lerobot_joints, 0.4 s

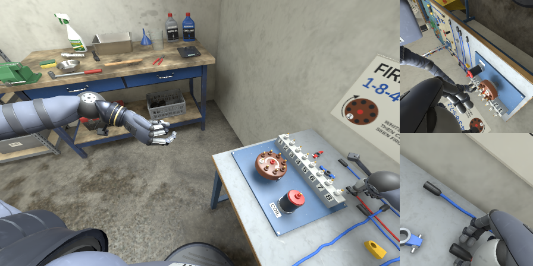R joints 27 66 -45 89 30 -65 89, 519 -530 21, 6 4 -100, 53 -85 0, 25, tips 15 27 125, 23 67 125, 6 67 125, -10 41 66, -21 39 60. L joints -58 97 48 121 150 -44 -166, 438 204 270, 70 -60 -38, 71 67 24, 29, tips 15 -25 124, 23 -69 125, 6 -69 125, -10 -40 66, -21 -39 60. Torso joints 708. Base. Camera 127 19 638, 65 16 -74, 24 -97 0
{"right_j1.pos": 26.8, "right_j2.pos": 66.1, "right_j3.pos": -44.8, "right_j4.pos": 88.8, "right_j5.pos": 30.1, "right_j6.pos": -65.2, "right_j7.pos": 89.1, "right_grip.pos": 26, "right_thumb_x.pos": 14.9, "right_thumb_y.pos": 26.7, "right_thumb_z.pos": 124.8, "right_index_x.pos": 23.3, "right_index_y.pos": 67.0, "right_index_z.pos": 125.4, "right_middle_x.pos": 6.4, "right_middle_y.pos": 67.0, "right_middle_z.pos": 125.1, "right_ring_x.pos": -9.8, "right_ring_y.pos": 40.5, "right_ring_z.pos": 65.8, "right_little_x.pos": -21.3, "right_little_y.pos": 39.3, "right_little_z.pos": 59.8, "left_j1.pos": -58.3, "left_j2.pos": 96.8, "left_j3.pos": 47.6, "left_j4.pos": 121.3, "left_j5.pos": 150.4, "left_j6.pos": -44.5, "left_j7.pos": -165.6, "left_grip.pos": 30, "left_thumb_x.pos": 14.8, "left_thumb_y.pos": -24.7, "left_thumb_z.pos": 124.4, "left_index_x.pos": 23.3, "left_index_y.pos": -68.9, "left_index_z.pos": 125.4, "left_middle_x.pos": 6.0, "left_middle_y.pos": -69.0, "left_middle_z.pos": 125.1, "left_ring_x.pos": -9.8, "left_ring_y.pos": -40.5, "left_ring_z.pos": 65.9, "left_little_x.pos": -21.3, "left_little_y.pos": -39.3, "left_little_z.pos": 59.8, "t1.pos": 707.7, "forward.pos": 0.0, "left.pos": 0.0, "turn_left.pos": 0.0}

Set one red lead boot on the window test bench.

{"right_j1.pos": 26.6, "right_j2.pos": 65.7, "right_j3.pos": -44.9, "right_j4.pos": 88.2, "right_j5.pos": 29.7, "right_j6.pos": -64.7, "right_j7.pos": 89.1, "right_grip.pos": 26, "right_thumb_x.pos": 14.8, "right_thumb_y.pos": 26.9, "right_thumb_z.pos": 124.8, "right_index_x.pos": 23.4, "right_index_y.pos": 66.9, "right_index_z.pos": 125.4, "right_middle_x.pos": 6.4, "right_middle_y.pos": 66.4, "right_middle_z.pos": 125.1, "right_ring_x.pos": -9.8, "right_ring_y.pos": 40.5, "right_ring_z.pos": 65.8, "right_little_x.pos": -21.0, "right_little_y.pos": 39.3, "right_little_z.pos": 59.9, "left_j1.pos": -58.4, "left_j2.pos": 96.8, "left_j3.pos": 47.6, "left_j4.pos": 121.3, "left_j5.pos": 150.4, "left_j6.pos": -44.5, "left_j7.pos": -165.6, "left_grip.pos": 30, "left_thumb_x.pos": 14.8, "left_thumb_y.pos": -24.5, "left_thumb_z.pos": 124.8, "left_index_x.pos": 23.3, "left_index_y.pos": -69.0, "left_index_z.pos": 125.4, "left_middle_x.pos": 6.0, "left_middle_y.pos": -68.4, "left_middle_z.pos": 125.1, "left_ring_x.pos": -9.8, "left_ring_y.pos": -40.5, "left_ring_z.pos": 65.9, "left_little_x.pos": -21.0, "left_little_y.pos": -39.3, "left_little_z.pos": 59.9, "t1.pos": 707.7, "forward.pos": 0.0, "left.pos": 0.0, "turn_left.pos": 0.0}
